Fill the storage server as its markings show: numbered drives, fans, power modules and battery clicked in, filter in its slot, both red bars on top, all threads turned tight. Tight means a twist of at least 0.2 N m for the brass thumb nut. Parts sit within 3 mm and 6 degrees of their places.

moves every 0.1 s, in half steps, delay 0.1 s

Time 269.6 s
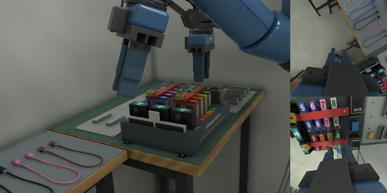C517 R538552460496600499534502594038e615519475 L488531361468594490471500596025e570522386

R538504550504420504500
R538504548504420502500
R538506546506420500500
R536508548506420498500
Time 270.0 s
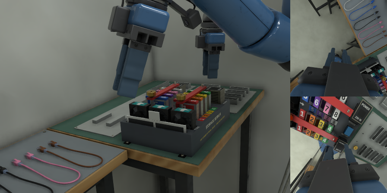C517 R547553471495600499474499596038e625521478 L488531361468594490471500596025e570522386

R536512548506420496500
R538516548504420494500
R538524548504420494500
R536532548502420494500
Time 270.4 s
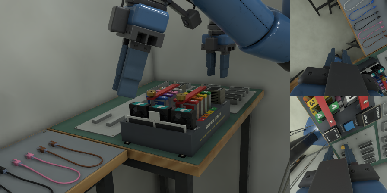C517 R555557482498600500423499564038e632522480 L488531361468594490471500596025e570522386

R536548548502420496500
R536564546502424498500
R528578534500440500500
R518582522500460500500
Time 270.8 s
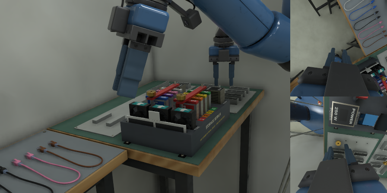C517 R562571491500600500401500515038e640522479 L488531361468594490471500596025e570522386

R510566512502480500500
R502540504502494502500
R500518500
R500506500500500500500
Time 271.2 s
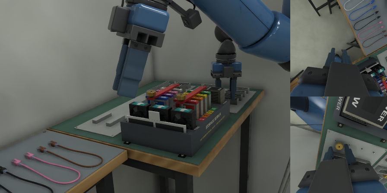C517 R563581493500600500400500506038e642522478 L488531361468594490471500596025e570522386

hold
R500498500
R500500500
R498510500
R498520500500498500500
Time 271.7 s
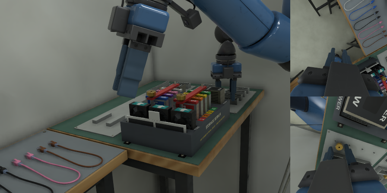C517 R563582493500600500400500506038e642522479 L488531361467594490471500596025e570522386

R498524502
R500522502500498500481
R500514500
hold
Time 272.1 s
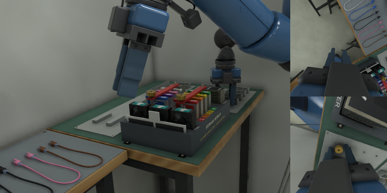C517 R563587493500600500400500504038e641522479 L488531361468594490471500596025e570522386

hold
hold
hold
hold
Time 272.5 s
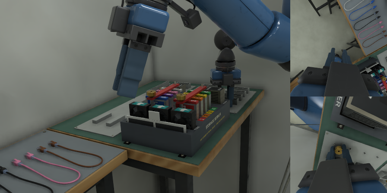C517 R563587493500600500400500504024e641522479 L488531361468594490471500596025e570522386

hold
R500496500
R498484500
R496468498500498500500
R482446494500484500500
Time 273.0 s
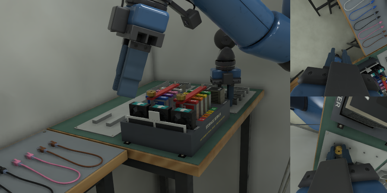C517 R563585493500600500400500504024e641522479 L488531361468594490471500596025e570522386

R462428486500468500500
R440426478500450500500
R424432472500434500500
R414442470500426498500
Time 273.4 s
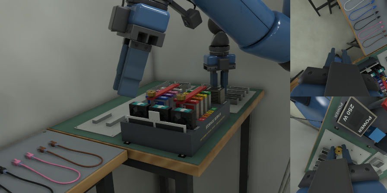C517 R553570489499600501403499475024e629522480 L488531361467594490471500596025e570522386

R408450468500422498500
R408456468498422500500
R410460468498422502500
R416464470500428502500
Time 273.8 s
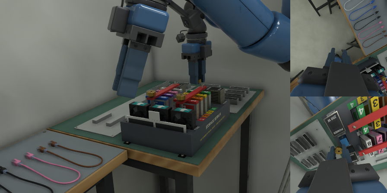C517 R533559482500600500434500425024e608517480 L488531361468594489471501596025e570522386

R428470474500438500500
R452486482500458500500
R474500490500478502500
R492504496500490502500
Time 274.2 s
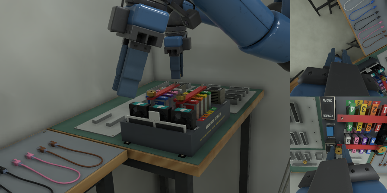C517 R519555477500600500469500405024e597513479 L488531361468594490471500596025e570522386

hold
hold
hold
hold
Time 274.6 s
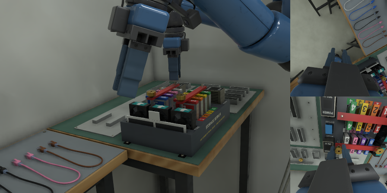C517 R519555477500600500471500404024e597513479 L488531361467594490471500596025e570522386

hold
R500500500
R500502500
hold
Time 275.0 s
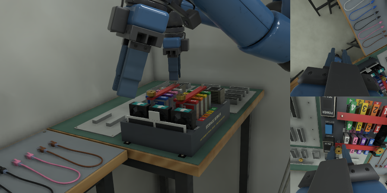C517 R518555477500600500471500404024e597513479 L488531361468594490471500596025e570522386

hold
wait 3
R500500502
R500502502
R500502500498500500500
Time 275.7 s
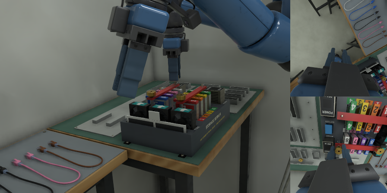C517 R518555477500600500471500404024e597513479 L488531361468594490471500596025e570522386

R500502498
hold
R502502500
hold
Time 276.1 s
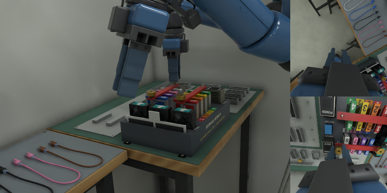C517 R518556477500600499471499404024e597513479 L488531361468594490471500596025e570522386

R502502502
hold
R500502500
R500504500
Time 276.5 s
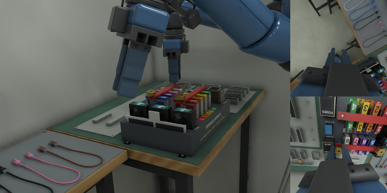C517 R518556477500600499471499404024e597513479 L488531361468594490471500596025e570522386

R500508500
R500510500
hold
hold
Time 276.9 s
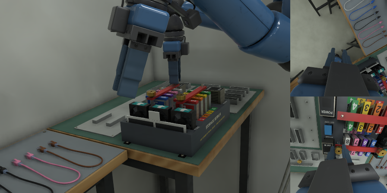C517 R519558477500600499471499404024e597513479 L488531361468594490471500596025e570522386

hold
R500498500500532500500
R500498500500568500500
R500498500500588500500
R500498502500596500500
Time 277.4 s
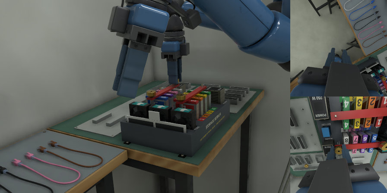C517 R519558477500600499441499419024e598513479 L488531361468594490471500596025e570522386

R500498502500600498500
R500498502500602498500
R500498502500604500500
R500498502500604500500
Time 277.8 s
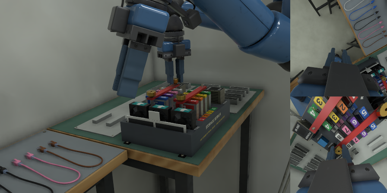C517 R518558477500600499402500482024e597513479 L488531360468594490471500596025e570522386

R500498502500602500500
R500498502500602500500
R500498502500602498500
R502498502500602498500
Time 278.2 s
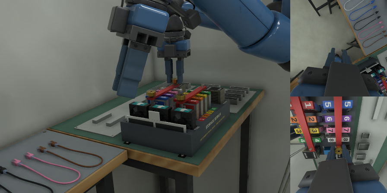C517 R518558477500600500418500557024e597513479 L488531361468594490471500596025e570522386

R502498502500602500500
R502498502500604500500
R502498502500604498500
R502498500500602498500
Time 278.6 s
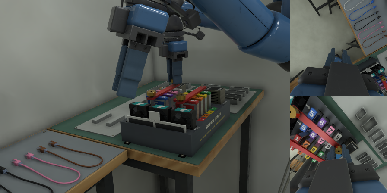C517 R518558477500600500482500598024e597513479 L488531361468594490471500596025e570522386

R502498500500602500500
R502498500500602500500
R502498500500602500500
R502498500500602500500
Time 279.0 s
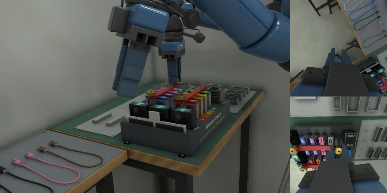C517 R518558477500600500556500583024e597513479 L488531361468594490471501596025e570522386

R502498500500602500500
R502498500500604500500
R502498500500604500500
R502498500500602500500
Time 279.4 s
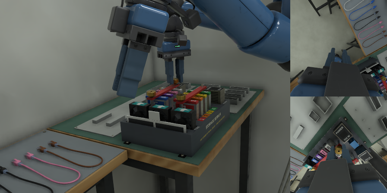C517 R518558477500600500598500519024e597513479 L488531361468594490471500596025e570522386

R500498500500602500500
R500498500500602500500
R500498500500602500500
R500498500500600500510
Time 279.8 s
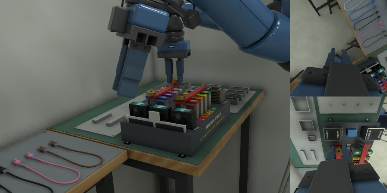C517 R519558477500600500583500445024e597513479 L488531361468594490471500596025e570522386

R500498500500592500500
R500498500500572500500
R500498500500514500500
R500498500500452500500
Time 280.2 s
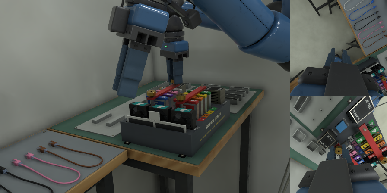C517 R519558477500600500539500408029e597513479 L488531361468594490471500596025e570522386

R500500500500416500500
R500500500500402500500
R502500500500400500500
R502500500500398500500
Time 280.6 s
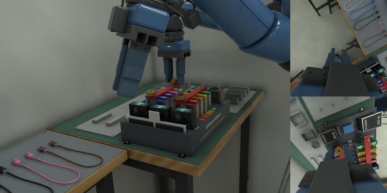C517 R518558477500600500586500449034e597513479 L488531361468594490471500596025e570522386

R500500500500398500500
R500498500500398500500
R500498500500398500500
R500500500500398498500
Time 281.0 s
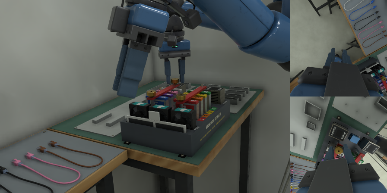C517 R518558477500600500597500525034e597513479 L488531361468594490471500596025e570522386

R500500500500398498500
R500500500500398500500
R500500500500398500500
R502498500500398500500
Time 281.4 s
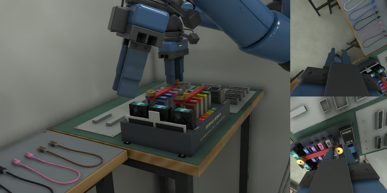C517 R518558477500600500552500586034e597513479 L488531361468594490471500596025e570522386

R502498500500398500500
R500500500500398500500
R500500500500396500500
R500500500500398500500
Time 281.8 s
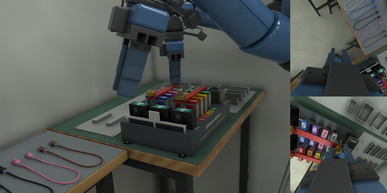C517 R518558477500600500477500597034e597513479 L488531361468594490471500596025e570522386

R500500500500398500500
R500500500500398500500
R500498500500398500500
R500498500500398500500
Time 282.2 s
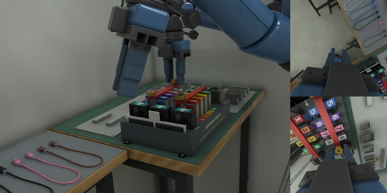C517 R518558477500600500415500553034e597513479 L488531361468594490471500596025e570522386

R500500500500398500500
R500500500500398500500
R500500500500398500500
R502498500500398500500
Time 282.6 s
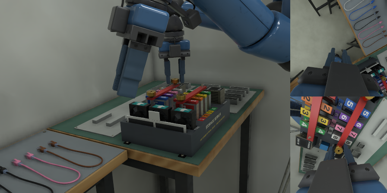C517 R518558477500600500402500478034e597513479 L488531361468594490471500596025e570522386

R502498500500396500500
R500500500500398500486
R500500500500408500500
R500500500500424500500
